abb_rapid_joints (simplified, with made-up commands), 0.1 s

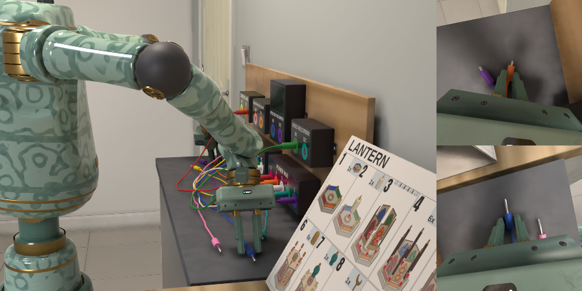R joints 94 45 -125 95 -137 90 -57, 457 -366 15, 0 -43 -90, -100 0 0, 23. L joints 94 42 -125 91 -140 80 -76, 511 352 15, 19 38 -91, 90 -44 0, 13. Torso joints 374. Base. Camera 230 -1344 442, 16 96 -21, 99 -17 0
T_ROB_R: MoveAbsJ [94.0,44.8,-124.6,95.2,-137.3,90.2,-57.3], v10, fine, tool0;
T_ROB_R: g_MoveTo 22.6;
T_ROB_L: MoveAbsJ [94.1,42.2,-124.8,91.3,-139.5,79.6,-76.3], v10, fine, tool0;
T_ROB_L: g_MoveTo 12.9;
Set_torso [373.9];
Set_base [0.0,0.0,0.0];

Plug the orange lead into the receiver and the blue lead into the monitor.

T_ROB_R: MoveAbsJ [93.8,44.7,-124.6,94.9,-137.2,90.0,-57.4], v20, fine, tool0;
T_ROB_R: g_MoveTo 0.0;
T_ROB_L: MoveAbsJ [93.9,42.1,-124.7,90.9,-139.5,79.3,-76.3], v20, fine, tool0;
T_ROB_L: g_MoveTo 1.4;
Set_base [0.2,0.0,0.0];
